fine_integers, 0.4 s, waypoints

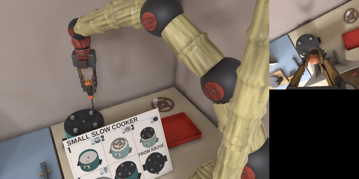R 713 219 338, 3 -1 -100, -45 -89 -1, 31. Base. Camera -181 456 976, 71 -37 -59, -48 -87 -4
71264,21940,33773,-30544,7333,-500,3080,0,0,0

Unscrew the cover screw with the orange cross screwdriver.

68125,12848,30744,-29593,12257,-2758,2152,9,2,0
